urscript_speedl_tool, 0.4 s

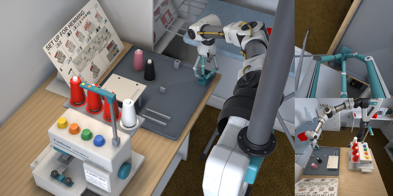R 258 1451 1525, 0 100 0, -88 0 47, 16, tips 0 -14 200, 12 7 200, -14 8 199. Base. Camera 2243, 0 72 69, 100 0 0

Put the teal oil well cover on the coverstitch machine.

speedl(in_tool([0.001, 0.000, 0.001, 0.00, 0.01, 0.00]), a=5)
rq_move(239)
set_thumb([0.000, -0.005, -0.002])
set_index([0.004, 0.000, 0.000])
set_middle([0.013, -0.007, 0.001])
set_base([0.000, 0.000, 0.000])
